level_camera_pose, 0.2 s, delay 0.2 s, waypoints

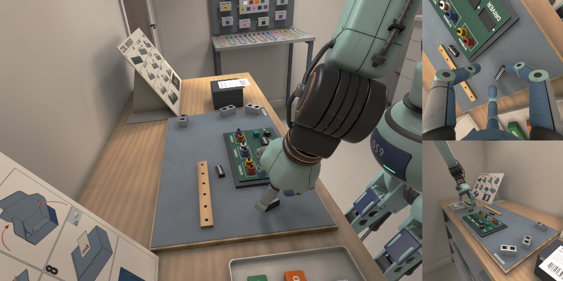R 83 354 382, -19 88 43, 37 47 -80, 51, tips 0 -33 147, 29 17 146, -29 17 147. Base. Camera 417, -5 52 85, 100 9 0
R521589346481588543537547420051t500500500i500500500m500500500 B500500500

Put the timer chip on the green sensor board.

R520588347496599510541511410051m500501500 B499499500
